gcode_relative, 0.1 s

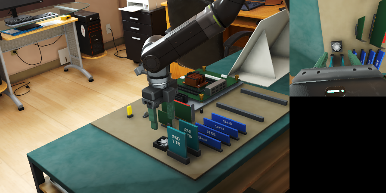R 517 273 98, 0 0 -100, 6 -100 0, 66. Base. Camera -230 970 670, 69 -58 -43, -68 -73 -10

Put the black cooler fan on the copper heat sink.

G91 G1 X-0.9 Y1.3 Z-17.0
